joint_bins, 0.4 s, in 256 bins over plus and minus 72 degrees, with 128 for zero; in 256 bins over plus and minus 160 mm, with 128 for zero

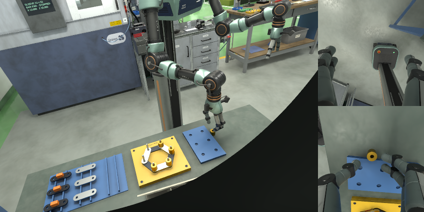R joints 3 13 88 13 -90 22, 433 -323 62, 0 0 -100, 92 -38 0, 39, tips 0 -29 145, 12 27 147, -12 27 147. L joints 18 4 97 5 -115 91, 497 261 210, 0 0 -100, 0 -100 0, 126, tips 0 75 145, 12 -74 147, -12 -74 147. Torso joints 945. Base. Camera 738 -942 680, -59 56 -58, 75 65 -14

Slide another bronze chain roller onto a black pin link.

129 127 124 127 132 126 79 128 128 128 128 128 128 128 128 128 128 128 128 128 128 128 255 128 128 128 128 128 128 128 128 128 128 128 128 128
